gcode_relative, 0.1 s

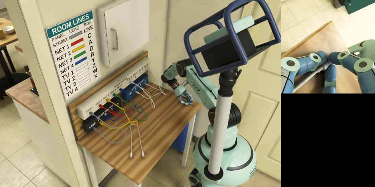R 310 -350 17, -79 -8 -60, -36 86 36, 8, tips 0 -11 147, 8 5 147, -11 10 144. Base. Camera -186 913 1200, 46 -61 -64, -80 -60 -1

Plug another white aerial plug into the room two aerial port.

G91 G1 X0.0 Y-0.1 Z2.9 A0.0 B0.0 C0.0 S0.0
M100 (index) 0.9 -0.9 0.0
